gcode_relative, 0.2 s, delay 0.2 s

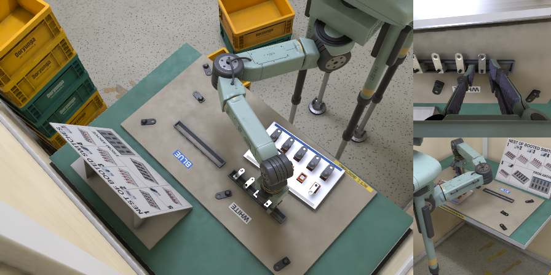R 720 156 45, 6 0 -100, 5 100 0, 29. Base. Camera 1084 375 1376, -27 -35 -90, -68 73 -8

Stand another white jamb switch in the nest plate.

G91 G1 X0.0 Y0.0 Z0.0 A0.0 B0.0 C0.0 S7.9
